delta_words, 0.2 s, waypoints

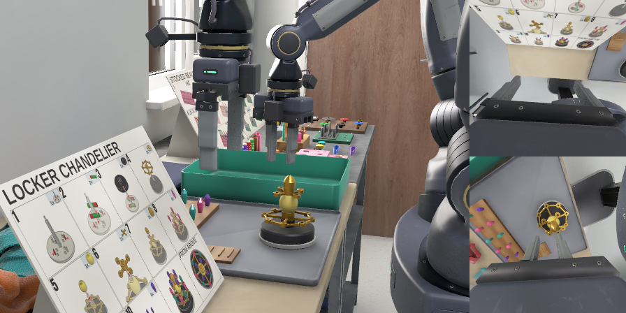R 97 283 1251, -1 100 0, 82 0 -58, 33. L -12 180 824, 0 100 0, 27 0 96, 110. Base. Camera 461, 0 22 98, 100 -2 0

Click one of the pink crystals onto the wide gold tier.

R left 52 down 19 away 6 tipaway 0 close 10 L left 1 down 1 B500500500
